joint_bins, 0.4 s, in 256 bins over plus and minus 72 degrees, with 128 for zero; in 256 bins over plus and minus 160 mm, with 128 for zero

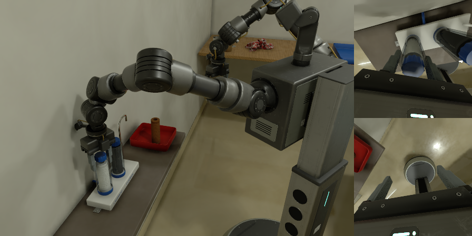R joints 137 -9 -129 102 -36 37 -158, 456 15 235, 0 0 -100, 0 -100 0, 110. L joints -13 120 -23 91 -52 29 108, 339 699 166, 0 0 -100, 16 -99 0, 58. Torso joints 696. Base. Camera -529 1039 854, 68 -54 -49, -62 -79 0

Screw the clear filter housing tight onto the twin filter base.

128 128 128 128 128 128 128 255 122 137 118 130 148 133 52 110 128 128 128 128
